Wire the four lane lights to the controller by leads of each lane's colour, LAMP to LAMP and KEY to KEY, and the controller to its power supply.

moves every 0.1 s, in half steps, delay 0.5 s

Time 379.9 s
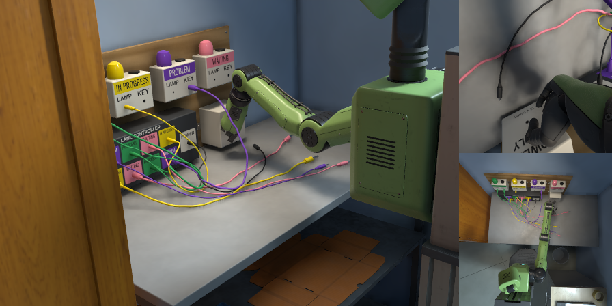C521 R497637667492549587460578452014t517526607i517567608m506544574r490541566e553617589

R522478486486554530500
R522478486486554530500
R522478486486554530500
R524478485484554531500
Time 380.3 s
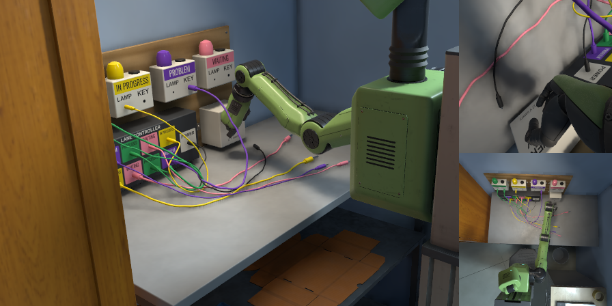C521 R501634665510556582435566462014t517526607i518567607m506544574r490541566e554618589

R525478487486556533500
R525478487486554533500
R525480487487554532500
R525480487489554533500
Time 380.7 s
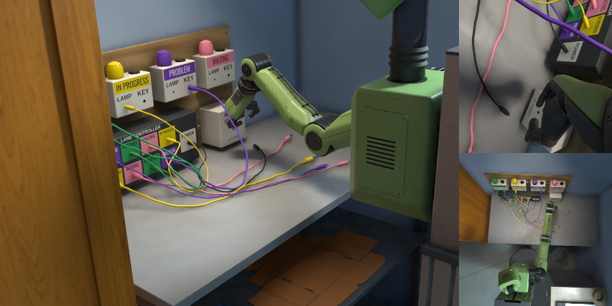C521 R506630662524566571415549483014t517526607i518567607m506544574r490541566e556620589

R525478487487554534500
R524478485487552534500
R524478485488552536500
R526480484488552536500
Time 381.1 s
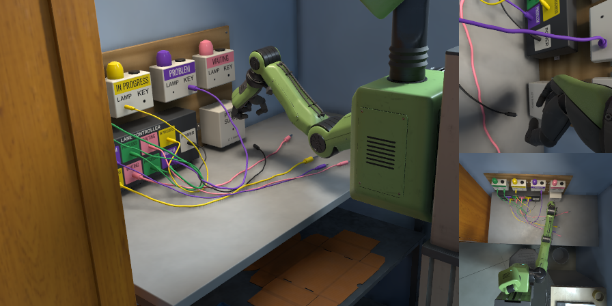C521 R512626657532581549405525520014t517526607i518567607m506544574r490541566e559622590

R526478484488552536500
R527478485490550537500
R527480485490550537500
R524480485490550537500
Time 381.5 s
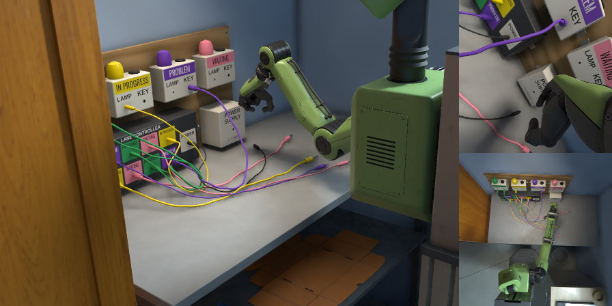C521 R517622654526592530416506554014t517526607i518567607m506544574r490541566e563624592

R524480485491546536500
R522482486493542535500
R520484486493538532500
R517486489493532526500
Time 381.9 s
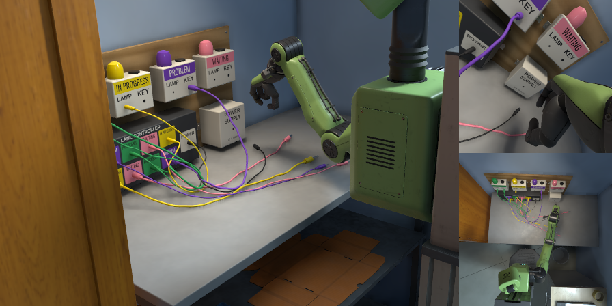C521 R521618650511598517439493579014t517526607i518567607m506544574r490541566e567627593

R514488491495526522500
R510492494496520517500
hold
R502500499500502503500
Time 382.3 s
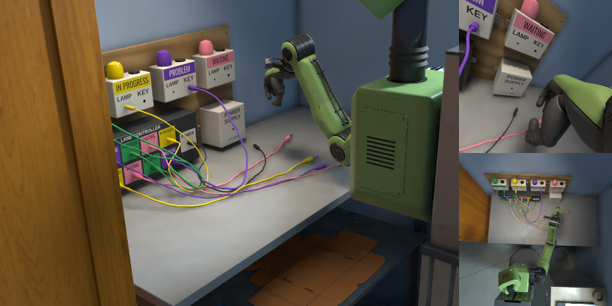C521 R526613646486598511475486596014t517526607i518567607m506544574r490541566e572629593

hold
R500500500500500500500
R500496500
R500488500e498488501
